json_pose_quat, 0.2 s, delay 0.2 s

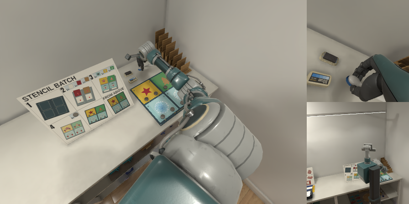R 596 -506 87, 0 -1 -100, 88 -48 1, 15, tips 15 28 124, 23 60 126, 6 58 125, -10 43 56, -22 42 51. Base. Head -49 57. Camera 99 -59 672, 36 -41 -84, -76 -66 0
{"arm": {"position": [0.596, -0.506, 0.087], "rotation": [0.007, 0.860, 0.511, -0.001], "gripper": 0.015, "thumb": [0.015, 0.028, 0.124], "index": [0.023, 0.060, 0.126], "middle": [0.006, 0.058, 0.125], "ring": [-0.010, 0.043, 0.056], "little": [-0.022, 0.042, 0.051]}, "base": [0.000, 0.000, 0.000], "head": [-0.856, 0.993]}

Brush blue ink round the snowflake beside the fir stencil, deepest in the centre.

{"arm": {"position": [0.482, -0.541, 0.088], "rotation": [0.005, 0.825, 0.566, -0.001], "gripper": 0.000, "thumb": [0.020, 0.052, 0.116], "index": [0.020, 0.040, 0.118], "middle": [0.006, 0.052, 0.122], "ring": [-0.011, 0.044, 0.056], "little": [-0.021, 0.041, 0.052]}, "base": [0.000, 0.000, 0.001]}
